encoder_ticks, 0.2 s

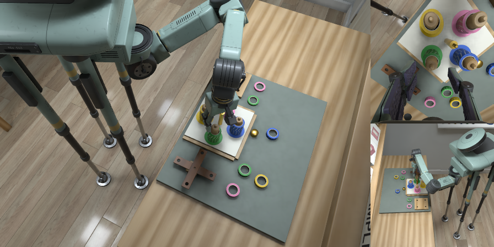R joints -26 112 66 118 59 99 -29, 509 -236 1015, 0 0 -100, 94 34 0, 58. Torso joints 618. Base. Camera 419 -686 1819, -2 48 -88, 100 3 0
1747,3324,2798,3390,2717,3173,1721,58,618,0,0,2048

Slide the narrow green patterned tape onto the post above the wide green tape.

1786,3342,2810,3321,2717,3192,1745,58,618,0,0,2048
